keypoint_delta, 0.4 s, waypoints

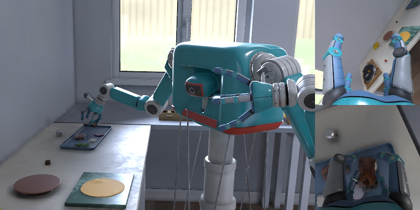R -369 499 1923, -51 84 21, 81 39 43, 54, tips 0 -33 123, 33 0 123, 0 35 124, -35 0 124. L 164 173 902, -95 15 28, 30 11 95, 126, tips 0 73 123, 73 0 123, 0 -73 123, -73 0 123. Base. Camera 569, 0 21 98, 100 -2 0

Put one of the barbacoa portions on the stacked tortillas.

R499498499513506509490494495t500500500i501500500m500487496r514500496 L500500500 B500500500
